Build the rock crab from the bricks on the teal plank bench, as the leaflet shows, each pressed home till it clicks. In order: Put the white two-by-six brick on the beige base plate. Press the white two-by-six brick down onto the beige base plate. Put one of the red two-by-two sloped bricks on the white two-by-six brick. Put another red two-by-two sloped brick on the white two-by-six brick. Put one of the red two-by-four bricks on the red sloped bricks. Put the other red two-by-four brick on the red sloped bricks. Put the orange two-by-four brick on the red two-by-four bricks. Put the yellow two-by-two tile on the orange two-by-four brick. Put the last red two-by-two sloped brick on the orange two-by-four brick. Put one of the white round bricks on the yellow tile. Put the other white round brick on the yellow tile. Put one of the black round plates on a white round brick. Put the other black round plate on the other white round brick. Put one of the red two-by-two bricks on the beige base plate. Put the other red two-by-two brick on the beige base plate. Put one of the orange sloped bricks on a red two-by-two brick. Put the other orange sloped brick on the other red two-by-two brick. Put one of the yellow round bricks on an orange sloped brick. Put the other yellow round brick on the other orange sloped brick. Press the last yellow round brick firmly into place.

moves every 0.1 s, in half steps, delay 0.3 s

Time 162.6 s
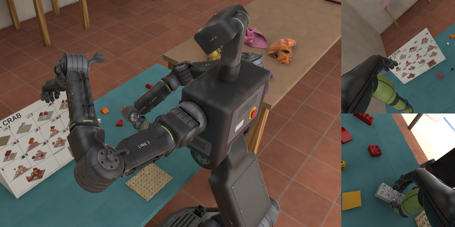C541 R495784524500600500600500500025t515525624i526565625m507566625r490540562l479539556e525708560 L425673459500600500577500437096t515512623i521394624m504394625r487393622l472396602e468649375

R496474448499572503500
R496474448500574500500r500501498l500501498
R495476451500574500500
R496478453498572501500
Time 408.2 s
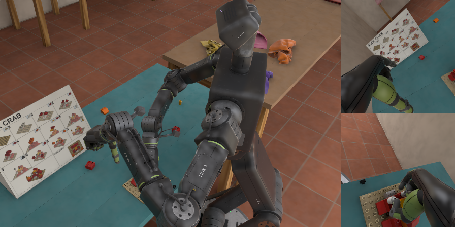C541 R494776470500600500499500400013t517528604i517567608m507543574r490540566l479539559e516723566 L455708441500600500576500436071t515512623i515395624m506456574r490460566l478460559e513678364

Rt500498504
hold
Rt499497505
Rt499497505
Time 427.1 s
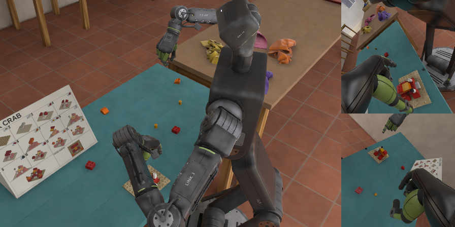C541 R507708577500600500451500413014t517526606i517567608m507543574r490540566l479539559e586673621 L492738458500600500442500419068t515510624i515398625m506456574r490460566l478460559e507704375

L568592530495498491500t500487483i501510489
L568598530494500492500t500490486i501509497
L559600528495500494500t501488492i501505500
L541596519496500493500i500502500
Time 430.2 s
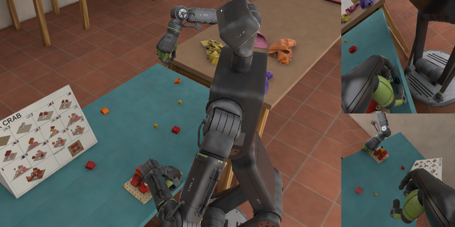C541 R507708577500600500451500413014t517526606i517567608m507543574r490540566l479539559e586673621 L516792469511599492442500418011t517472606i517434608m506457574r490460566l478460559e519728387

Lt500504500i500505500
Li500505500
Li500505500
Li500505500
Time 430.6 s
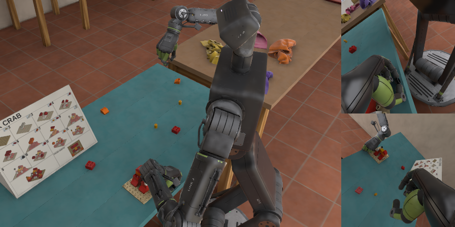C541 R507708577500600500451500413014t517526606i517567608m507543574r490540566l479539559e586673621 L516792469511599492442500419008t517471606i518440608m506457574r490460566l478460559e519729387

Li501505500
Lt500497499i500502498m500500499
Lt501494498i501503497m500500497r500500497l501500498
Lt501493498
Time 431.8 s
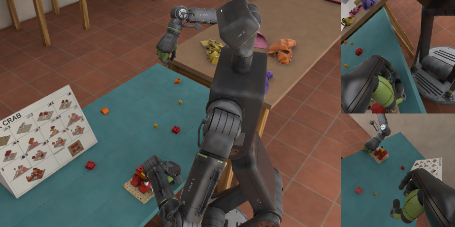C541 R507708577500600500451500413014t517526606i517567608m507543574r490540566l479539559e586673621 L514788478495600503443500418004t518469607i518444609m506456568r490460560l479460555e521730388

L487480583540498556500
L489506562532498544500
L496530540521500532500m500499498r500499499l500499498
L498540519512500519500
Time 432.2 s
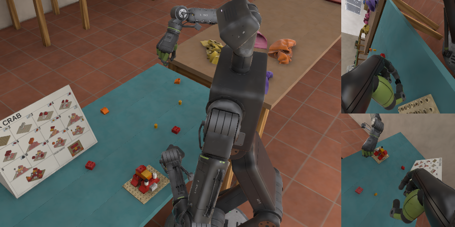C541 R507707577500600500451500413014t517526606i517567608m507543574r490540566l479539559e586673621 L510781498455583532443500418004t518469606i518444609m507456565r490459558l478459553e533738393

L499538503
L501522497r499499499
L501506497
hold
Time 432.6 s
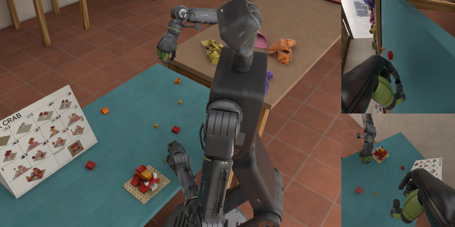C541 R507708577500600500451500413014t517526606i517567608m507543574r490540566l479539559e586673621 L508785507440568542443500418004t518469606i518444609m507456563r490458557l478458551e539740396

hold
L499502498501502502500
L499506498
L499510498
L501508497
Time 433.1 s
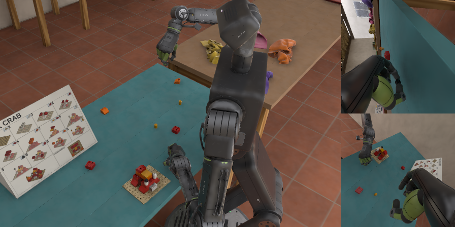C541 R507708577500600500451500413014t517526606i517567608m507543574r490540566l479539559e586673621 L509788507439567542443500418004t518469606i518444609m507455563r490458556l478458551e538740396

L502504499
L501504497
L501504497
L501504497
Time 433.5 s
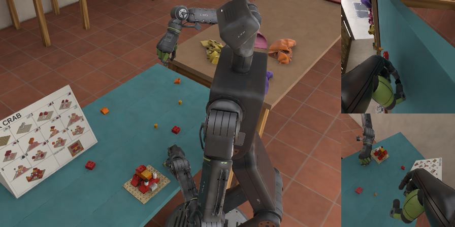C541 R507708577500600500451500413014t517526606i517567608m507543574r490540566l479539559e586673621 L508790507439567543443500418004t518469606i518444609m507455563r490458556l478458551e538740396

hold
L499498498
hold
hold
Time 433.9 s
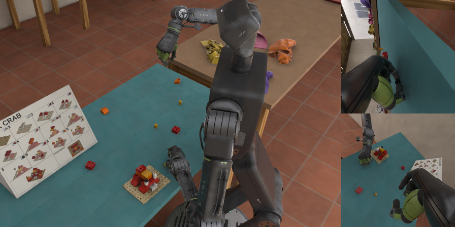C541 R507708577500600500451500413014t517526606i517567608m507543574r490540566l479539559e586673621 L508791507439567543443500418004t518469606i518444609m507455563r490458556l478458551e538741396

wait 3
Lt499499499i501506497
Lt500499500i501502499
Lt500501500i500499500
L502500499t500503500i499497500
Lt500505499i499495499
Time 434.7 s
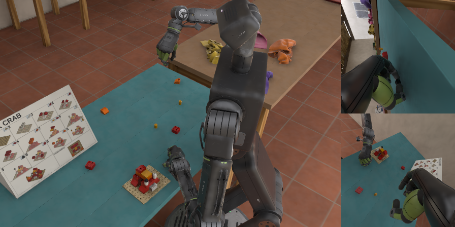C541 R507708577500600500451500413014t517526606i517567608m507543574r490540566l479539559e586673621 L508791507439567543443500418005t517470606i518444609m507455563r490458556l478458551e538741396

Lt499510500i498487499m500501505r500500503l500502504
Lt499506500i498486499m500502507r500501504l500501503
Lt500499500i499493499m500502507r500502507l501502506
Lm500500506r500501504l501501502
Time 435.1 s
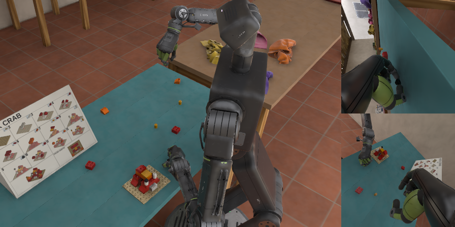C541 R507708577500600500451500413014t517526606i517567608m507543574r490540566l479539559e586673621 L508791507439567543443500418009t517473606i518441608m507455563r490458556l478458551e538741396

Li500502500m500499505r500499504l500500502
Li500502500r500500502l500500502
Lr500500502
hold
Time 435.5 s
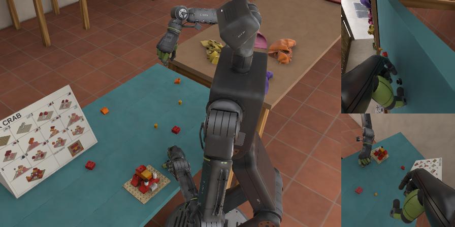C541 R507708577500600500451500413014t517526606i517567608m507543574r490540566l479539559e586673621 L509791507439567543443500418017t517476606i517430607m507458571r490459562l478460556e538741396

Lr500500501l501500502
Lr500501501
L499498498499500498500
L499494498497500495500
L499492498493500490500
L499492498488498481500
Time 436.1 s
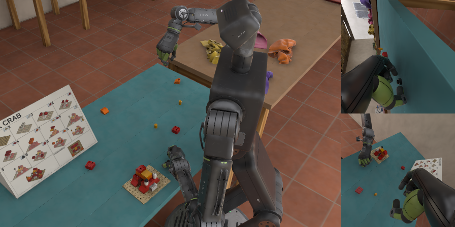C541 R507708577500600500451500413014t517526606i517567608m507543574r490540566l479539559e586673621 L509791507439567543443500418015t517474606i517432607m507457574r490459565l479461559e538741396

L497492499484498474500
L497492499480498470500
L499494498479498468500
L499498498481498467500
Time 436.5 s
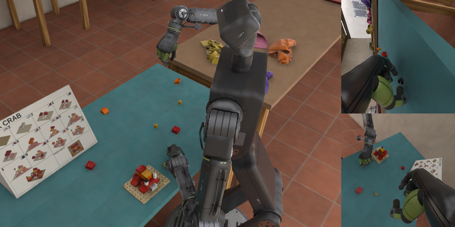C541 R507708577500600500451500413014t517526606i517567608m507543574r490540566l479539559e586673621 L509790506445574539443500418015t517474606i517432607m507457574r490460566l479461559e535741397

L497500499479496468500
L497498499479496468500
L498498501480498470500
L497500499480498470500
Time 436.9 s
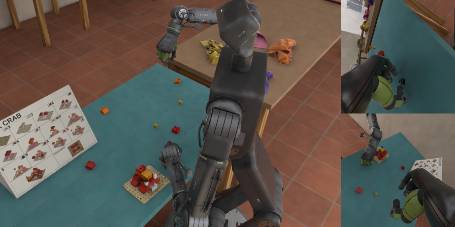C541 R507708577500600500451500413014t517526606i517567608m507543574r490540566l479539559e586673621 L509790506463589525445501417015t517474606i517432607m507457574r490460566l479461559e527742402

L499498498482498469500
L499498498484498472500
L499498498487498480500
L500498500493498490500
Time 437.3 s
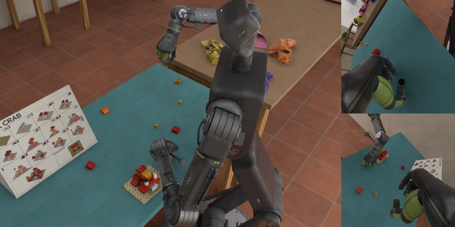C541 R507708577500600500451500413014t517526606i517567608m507543574r490540566l479539559e586673621 L509791506485598510447500415015t517474606i517432607m507457574r490460566l479461559e519742410

hold
L501498497500500500500
hold
L501500497
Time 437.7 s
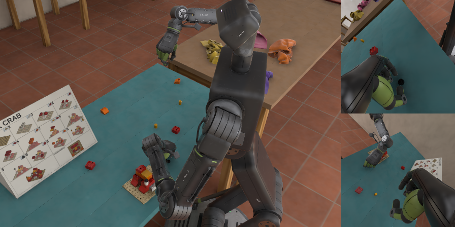C541 R507708577500600500451500413014t517526606i517567608m507543574r490540566l479539559e586673621 L509791506500600500448500414015t517474606i517432607m507457574r490460566l479461559e515742415

L503504496
L502506495
L502508495
L503510496
L501510497
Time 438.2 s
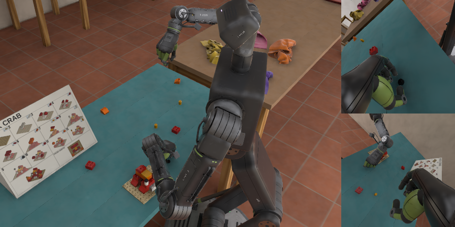C541 R507708577500600500451500413014t517526606i517567608m507543574r490540566l479539559e586673621 L509791505500600500448500414015t517474606i517432607m507457574r490460566l479461559e515742415

L502506499e510504502
hold
hold
Li500499502
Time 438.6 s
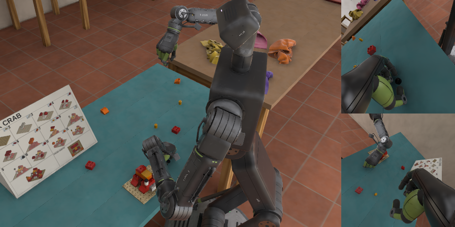C541 R507707577500600500451500413014t517526606i517567608m507543574r490540566l479539559e586672621 L509793505500600500448500414015t517474606i517432607m507457574r490460566l479461559e516743415

Lt500500501
Lt500495501i500504502
L501500497i500504501
L501496497i500505500
Li500505500
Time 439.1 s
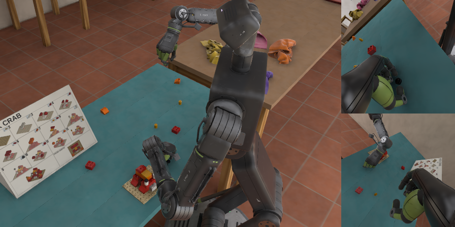C541 R507708577500600500451500413014t517526606i517567608m507543574r490540566l479539559e586672621 L509793505500600500448500414015t517474606i517432607m507457574r490460566l479461559e516743415

Lt500498499i500505500
L501498497i500505500
Lt500497500i500505500
Lt500501500i500501500
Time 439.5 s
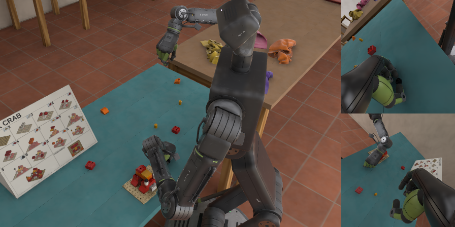C541 R507708577500600500451500413014t517526606i517567608m507543574r490540566l479539559e586672621 L509793505500600500448500414006t517469607i518439608m507457574r490460566l479461559e516743415

Lt501499499i501502498m500500499r500500499l500500499
Lt501496497i501504497m500500497r500500497l500500497
Lt501496498
Lt500496499i500504499m500500497r500500497
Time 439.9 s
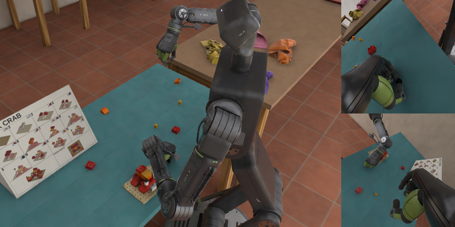C541 R507708577500600500451500413014t517526606i517567608m507543574r490540566l479539559e586672621 L509793505500600500448500414005t517469607i518441608m507457574r490460566l479461559e516743415

Lm500500497r500500497l501499498
Li501505498m500500497l501499498
Lm500500497r500500497l501499498
L502498499m500500497r500499497l500500498
